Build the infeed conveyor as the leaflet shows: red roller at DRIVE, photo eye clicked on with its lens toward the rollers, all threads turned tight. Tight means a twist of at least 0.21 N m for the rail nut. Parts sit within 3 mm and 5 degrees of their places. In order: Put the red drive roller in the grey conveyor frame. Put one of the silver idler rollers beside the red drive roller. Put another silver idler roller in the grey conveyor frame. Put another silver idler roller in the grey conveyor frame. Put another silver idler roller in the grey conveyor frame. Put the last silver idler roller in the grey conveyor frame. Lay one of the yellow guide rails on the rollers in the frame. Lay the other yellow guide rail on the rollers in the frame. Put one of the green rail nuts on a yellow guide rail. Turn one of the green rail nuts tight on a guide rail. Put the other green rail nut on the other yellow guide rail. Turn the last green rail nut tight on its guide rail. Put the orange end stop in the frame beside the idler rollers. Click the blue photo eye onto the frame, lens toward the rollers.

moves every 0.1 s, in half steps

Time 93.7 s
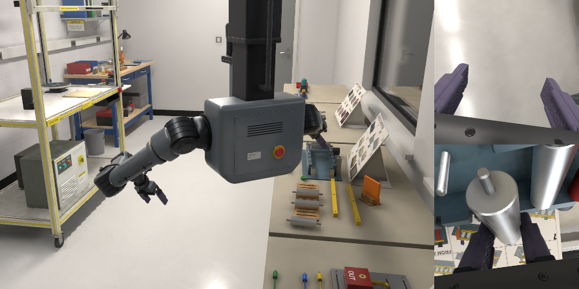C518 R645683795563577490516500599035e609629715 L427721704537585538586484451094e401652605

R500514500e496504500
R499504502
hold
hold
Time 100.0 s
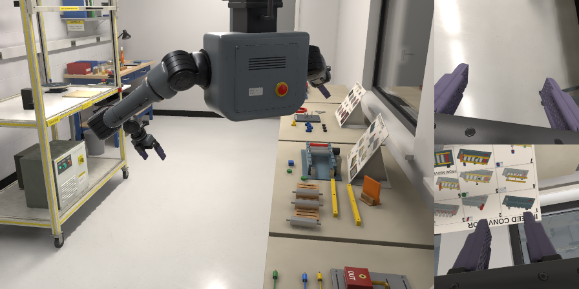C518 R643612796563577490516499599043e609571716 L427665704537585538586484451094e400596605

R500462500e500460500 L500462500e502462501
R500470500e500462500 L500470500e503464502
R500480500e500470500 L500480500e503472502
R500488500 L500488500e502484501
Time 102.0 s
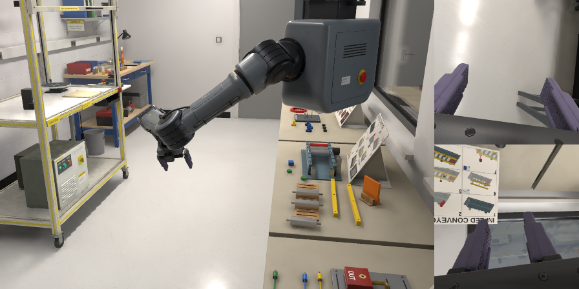C518 R632605813563577512481499598043e626563726 L460657653522585548597484484094e467588552

B489488514
hold
hold
hold
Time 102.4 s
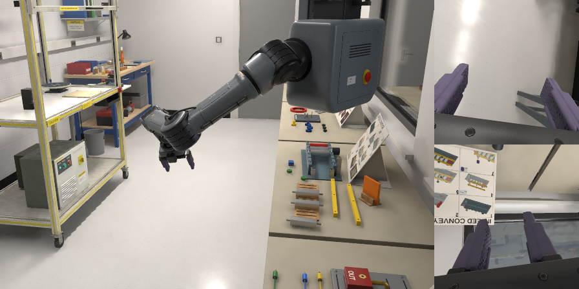C518 R631605813563577514480499598043e627563727 L461657651521585549598484485094e472588549

hold
hold
hold
hold
R501502502
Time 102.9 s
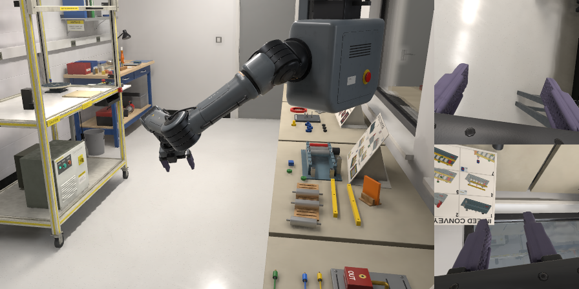C518 R631605813563577514480499598043e627563727 L461657651522585548598484485094e472588550

R504506505502498499500
R508510506502494499500
R511514507502492496500e516520494
R513518510502488496500e522526492
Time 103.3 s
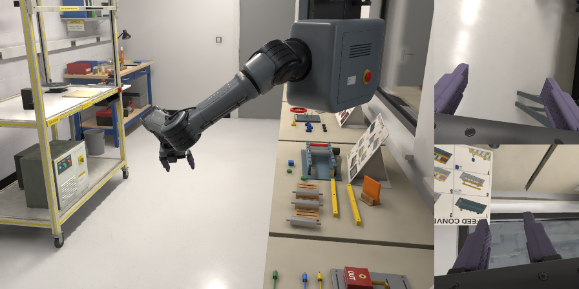C518 R633608815564575517475499597043e629565726 L461657651522585548598484485094e472588550

R513524512503486495500e526528491
R514526517503482495500e529528488
R514528517505478493500e535530486
R513530515505474491500e541532484
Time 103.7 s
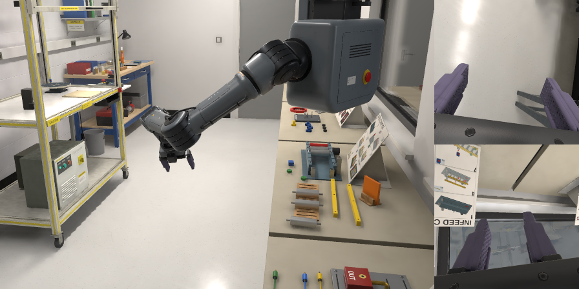C518 R635613818564572527463498593043e635571724 L461657651521585548598484485094e472588550

R507534515504468489500e546532480
R502538514504462489500e550530476
R496542511503458487500e555528475
R487546503501454483500e556526474
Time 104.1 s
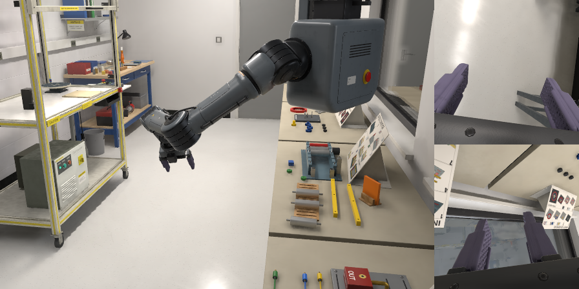C518 R636622821559565548436501577043e646577719 L461657651522585548598484485094e472588550

R476548497500448482500e559522471
R466556487497442481500e562518468
R458562472495440481500e561512467
R449570454492436481500e561504467
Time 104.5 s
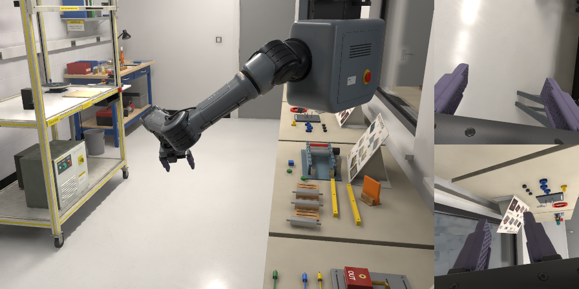C518 R627635816542559569410514542043e659581713 L461657651522585548598484485094e472588550

R442576437489432481500e562498468
R439582415489430481500e562494468
R438584395486430483500e558488470
R440584376484430484500e552482472
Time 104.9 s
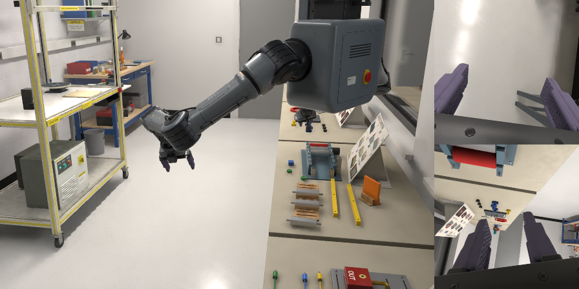C518 R614653796511562577405529489043e672580706 L461657651522585548598484485094e472588550

R443582357484432487500e549478474
R449578339482434491500e546474477
R457566330481436495500e541470481
R466552322480438498500e538466483
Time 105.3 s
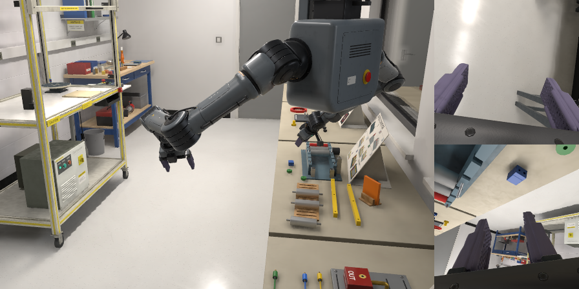C518 R603668760478572565425530441043e682574701 L461657651522585548598484485094e472588550

R473540319482442500500e532468486
R480526321481448503500e527470488
R485512327482454507500
R493498339484460509500
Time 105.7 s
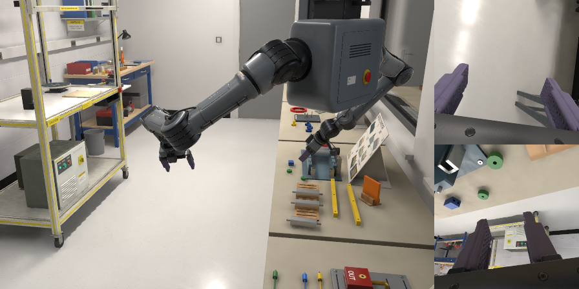C518 R600673721455579542452518414043e689568698 L461657651522585548598484485094e472588550

R496488352484466509500
R497482369485470510500
R499478386488474510500
R500474403489480509500
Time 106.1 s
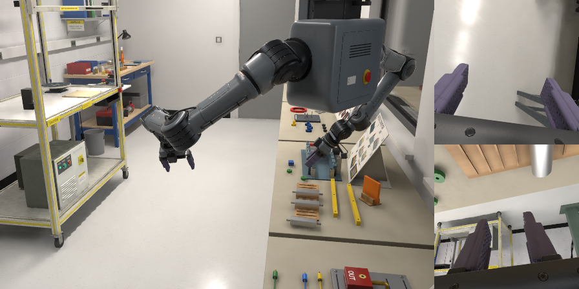C518 R600668693443579523471506405043e691562698 L461657651522585548598484485094e472588550

R500474422491484508500
R501478439492488506500
R501484455494492505500
R500488472
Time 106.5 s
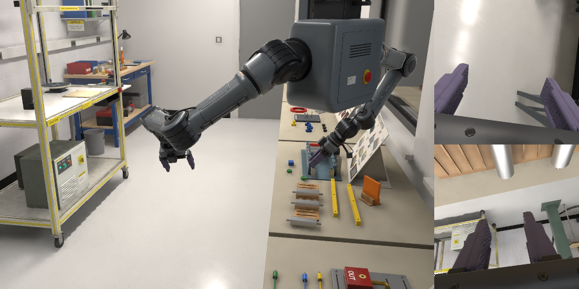C518 R600664680438577514478500402043e692559698 L461657651522585548598484485094e472588550

R500494487498498501500
R500500497
hold
hold
hold
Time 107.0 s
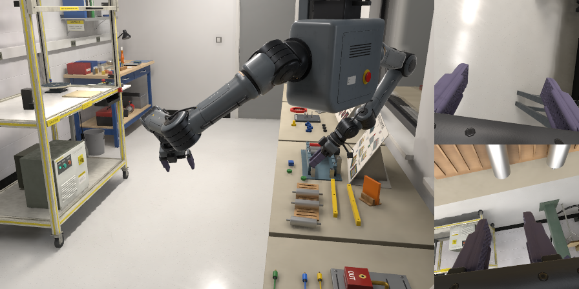C518 R600664680438577514479500402043e692559698 L461657651521585548598484485094e472588550

R503520500e507518484
R507542499500500503500e513534468
R513562497501500504500
R514574498
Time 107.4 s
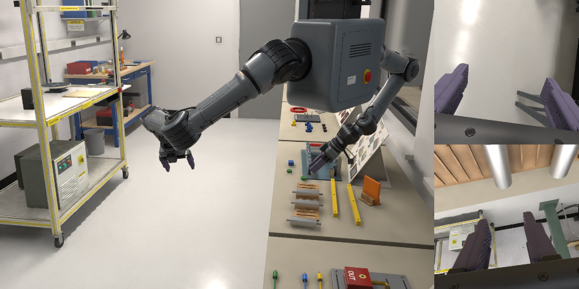C518 R601672679436576514479500402043e694565693 L461657651521585548598484485094e472588550

R513574497500500503500
R512564495500500503500
R510546497
R507528499
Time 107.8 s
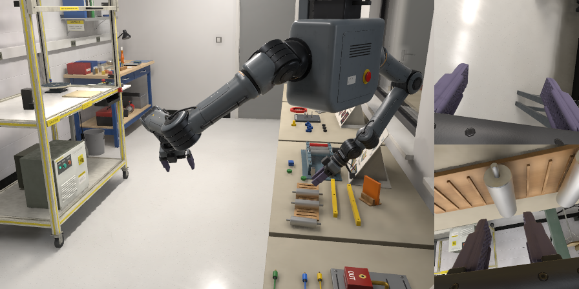C518 R604685679435575514479500402043e694575685 L461657651521585548598484485094e472588550

R503512500
hold
hold
R490514503501500502500
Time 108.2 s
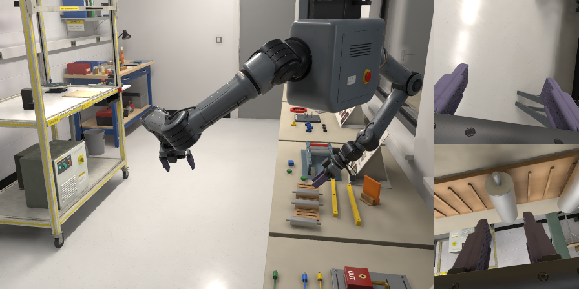C518 R604687679435575514479500402043e694576684 L461657651521585548598484485094e472588550

R481528505
R474536506
R472536508
R477532507
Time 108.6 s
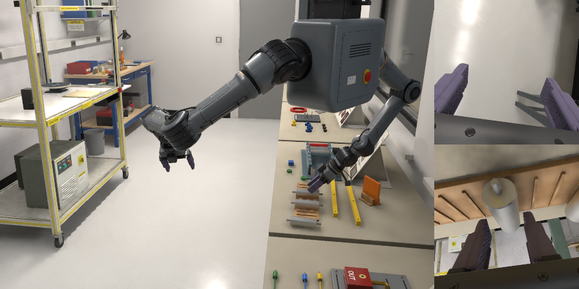C518 R599695680434574515479500402043e691584680 L461657651521585548598484485094e472588550

R483526504
R487520503
R490514501
R493508501
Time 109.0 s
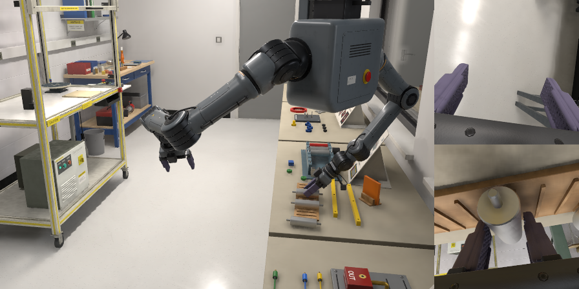C518 R596699681434574514479500402043e689589678 L461657651521585548598484485094e472588550

hold
hold
R502500499500500500460
R502500499500500500460
R500500500500500500460
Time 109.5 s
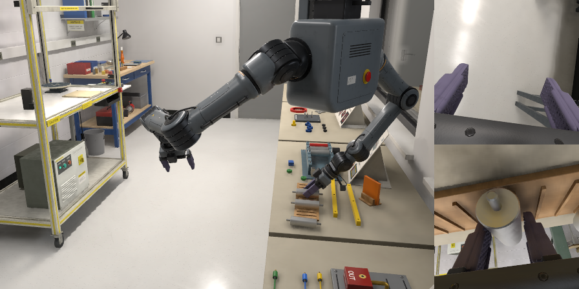C518 R595700681434574514479500402043e689589678 L461657651522585548598484485094e472588550

hold
hold
R500500500500500500490
R500500500500500500490
R500500500500500500490
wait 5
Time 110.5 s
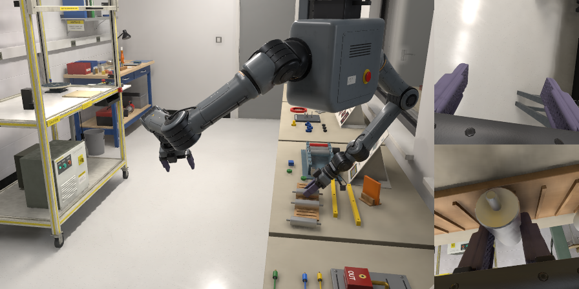C518 R595700681434574514479500402035e689589678 L461657651522585548598484485094e472588550

R500476500
R501452502
R503436510
R505428519503500500500
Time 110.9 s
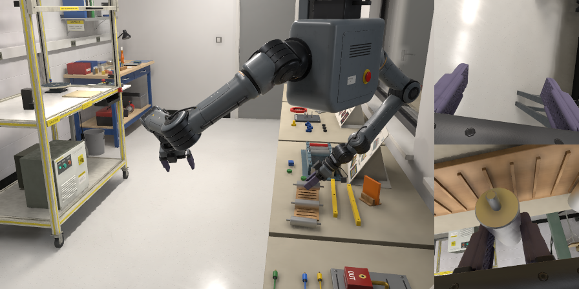C518 R596689682435574515479501402035e691583682 L461657651522585548598484485094e472588550

R514422538506498500500
R522426560507498499500
R528450583509498498500
R534478597510500499500
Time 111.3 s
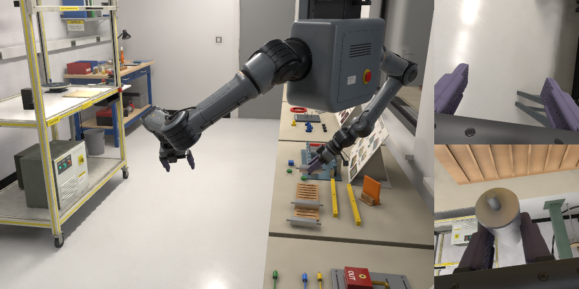C518 R601676697435574518480507402035e692566694 L461657651522585549598484485094e472588550

R538494601507500499500
R538500604507498499500
R538500607509498498500
R538500604509500498500
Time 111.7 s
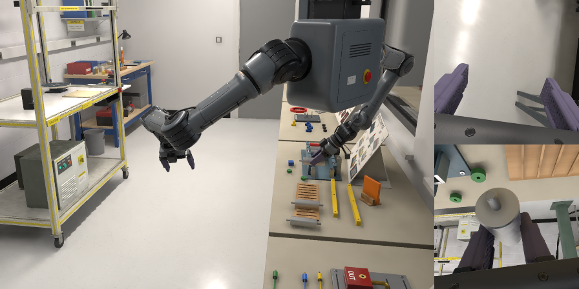C518 R609676720436573522481512403035e690558700 L461657651521585548598484485094e472588550

R539500603509500498500
R539498603507500499500
R539498606509498498500
R539500606509498498500
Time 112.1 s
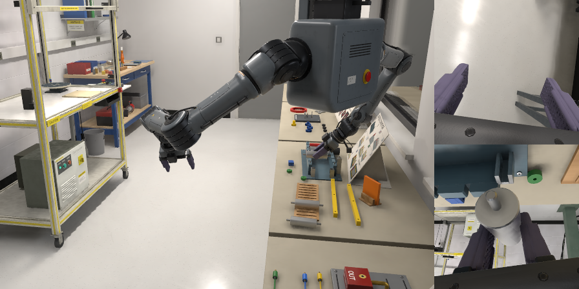C518 R618676743436573525483518403035e689557702 L461657651521585549598484485094e472588550

R538500604509500498500
R539500603507500496500
R539500603506500498500
R538498604507500499500
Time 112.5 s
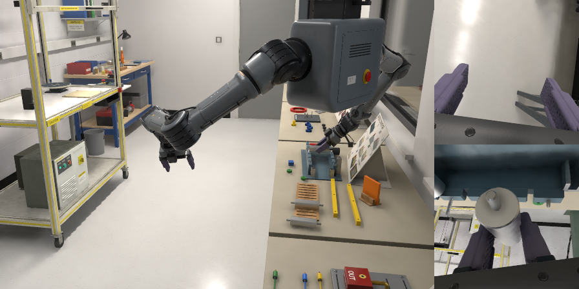C518 R626676766437572529483524404035e687562702 L461657651521585548598484485094e472588550

R537500600509500498500
R535504591509500498500
R523522564506500498500
R513540534
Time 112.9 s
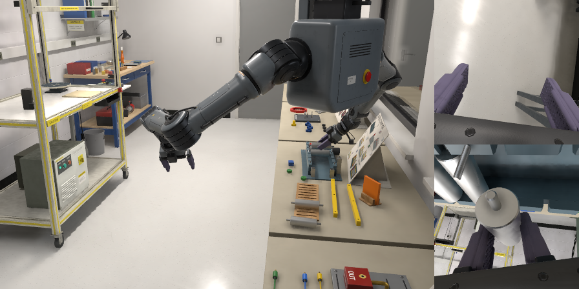C518 R632679783437571532484528405035e680573703 L461657651521585549598484485094e472588550

R505540512502500499500
R501528502
R501514502
hold
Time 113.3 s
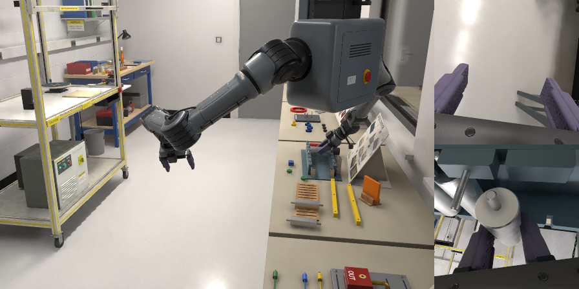C518 R633684783438571532484529406035e675580703 L461657651521585548598484485094e472588550

R500500500
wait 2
R500500500501500502500
R500504500501498502500
R500514500
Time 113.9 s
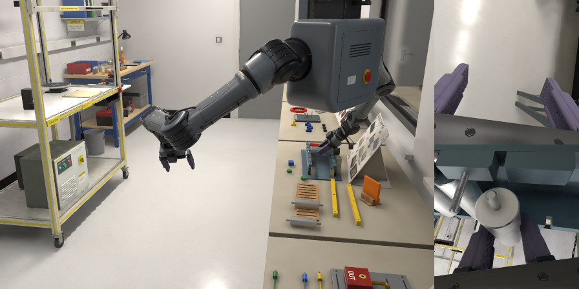C518 R633685783437571532485529406035e674581703 L461657651522585548598484485094e472588550

R500520500
R499524498
R500524500
R501526502
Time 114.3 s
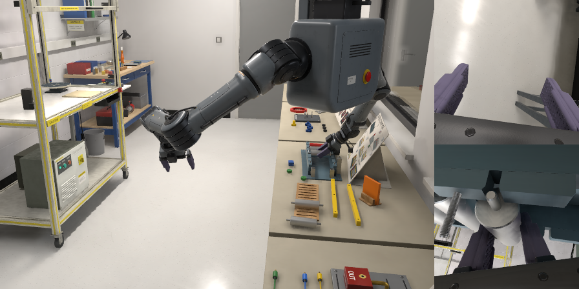C518 R633689783437571532485529406035e669585704 L461657651521585548598484485094e472588550

R500524500
hold
R500504500
hold
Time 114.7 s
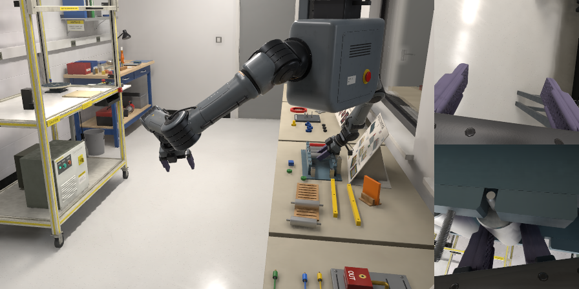C518 R632693783437571532485529406035e665588704 L461657651521585548598484485094e472588550

hold
R500502500500500500510
R500502500500500500508
hold
hold
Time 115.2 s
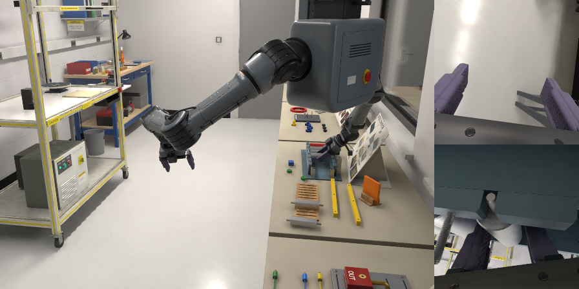C518 R632693783437571532485529406045e665589704 L461657651522585548598484485094e472588550

R502496499
R504478499
R508458494
R502452472499502498500
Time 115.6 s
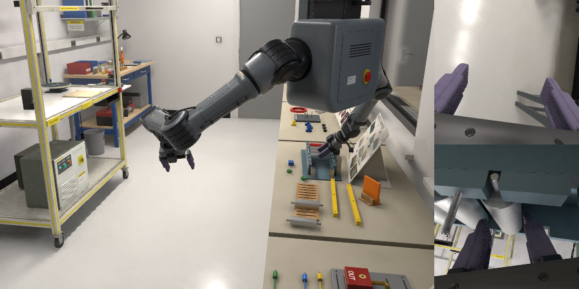C518 R633689782437571532485529406043e672584703 L461657651522585548598484485094e472588550

R491458442497502500500
R476476416494500502500
R467492402493500501500e545448488
R465500396493500501500e532456494
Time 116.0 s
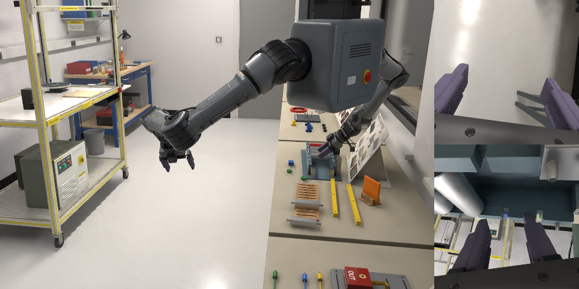C518 R628683763438573530484526405043e686571699 L461657651522585548598484485094e472588550

R467500395494500502500
R468500396494502502500
R468500396491502502500
R467502395491500502500
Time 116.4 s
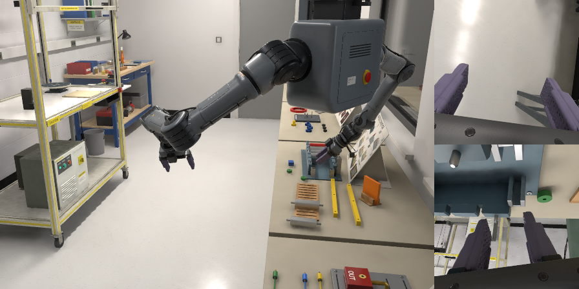C518 R621683740438573527482520404043e690564698 L461657651522585548598484485094e472588550

R469502395493500501500
R469502395493500501500
R468500396493500501500
R468500396493502501500
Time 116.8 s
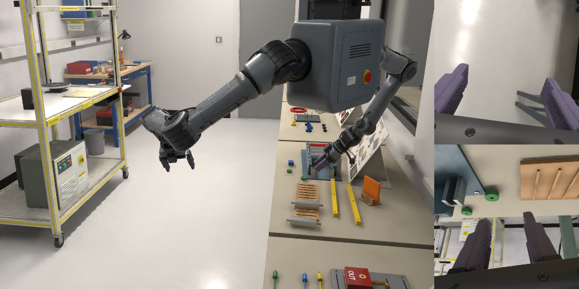C518 R615683717438575523481515403043e692564696 L461657651522585548598484485094e472588550

R467502395493502501500
R467502395493500501500
R468500396493500501500
R469500398494502500500
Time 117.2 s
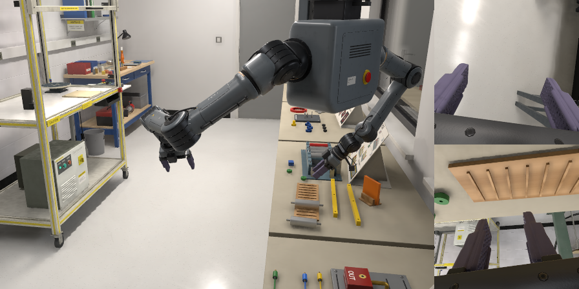C518 R608683694438576520480510402043e695569690 L461657651521585548598484485094e472588550

R469500395494502500500
R468500394493502501500
R468500396493500501500
R468502396493500501500
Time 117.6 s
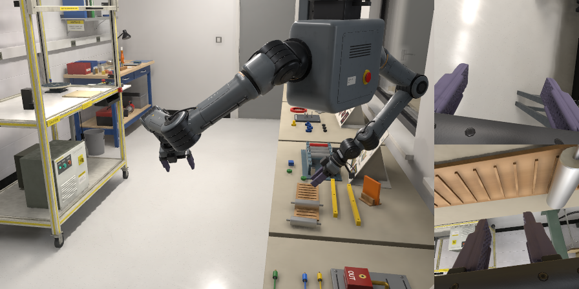C518 R601683671438576517479505402043e697577678 L461657651521585548598484485094e472588550

R469502401493502501500
R475508414493502501500e495538447
R480514436e491534458
R486518462498500501500
